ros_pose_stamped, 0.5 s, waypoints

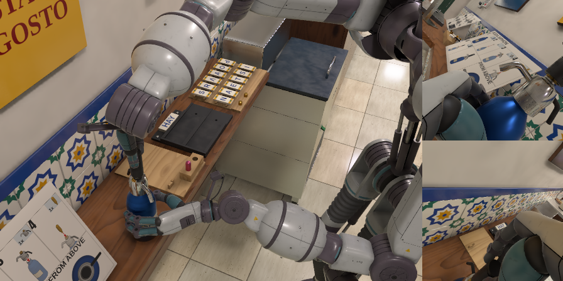R 741 74 306, 0 0 -100, -5 -100 0, 22, tips 22 34 153, 34 76 155, 8 77 155. L 743 77 110, 75 -63 -20, -64 -77 -1, 69, tips 22 -12 153, 30 -101 154, 6 -102 154. Base. Camera 700 829 1021, -14 -73 -67, -99 16 3
right_pose: {position: {x: 0.7415, y: 0.0744, z: 0.3058}, orientation: {x: 1.000, y: -0.026, z: 0.000, w: 0.002}}
right_gripper: {position: 0.0223}
right_thumb: {thumb_x: 0.0217, thumb_y: 0.0341, thumb_z: 0.1533}
right_index: {index_x: 0.0339, index_y: 0.0763, index_z: 0.1546}
right_middle: {middle_x: 0.0084, middle_y: 0.0775, middle_z: 0.1548}
left_pose: {position: {x: 0.7428, y: 0.0767, z: 0.1095}, orientation: {x: 0.727, y: -0.268, z: 0.596, w: 0.210}}
left_gripper: {position: 0.0689}
left_thumb: {thumb_x: 0.0220, thumb_y: -0.0122, thumb_z: 0.1533}
left_index: {index_x: 0.0298, index_y: -0.1006, index_z: 0.1544}
left_middle: {middle_x: 0.0064, middle_y: -0.1024, middle_z: 0.1541}
base: {forward: 0.0000, left: 0.0000, turn_left: 0.000}

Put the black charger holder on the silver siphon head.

right_pose: {position: {x: 0.7401, y: 0.0737, z: 0.3046}, orientation: {x: 0.989, y: -0.149, z: -0.005, w: 0.007}}
right_gripper: {position: 0.0079}
right_thumb: {thumb_x: 0.0228, thumb_y: 0.0486, thumb_z: 0.1499}
right_index: {index_x: 0.0328, index_y: 0.0702, index_z: 0.1528}
right_middle: {middle_x: 0.0081, middle_y: 0.0704, middle_z: 0.1521}
left_pose: {position: {x: 0.7434, y: 0.0770, z: 0.1096}, orientation: {x: 0.727, y: -0.267, z: 0.596, w: 0.212}}
left_gripper: {position: 0.0542}
left_thumb: {thumb_x: 0.0227, thumb_y: -0.0379, thumb_z: 0.1498}
left_index: {index_x: 0.0295, index_y: -0.0852, index_z: 0.1524}
left_middle: {middle_x: 0.0060, middle_y: -0.0926, middle_z: 0.1524}
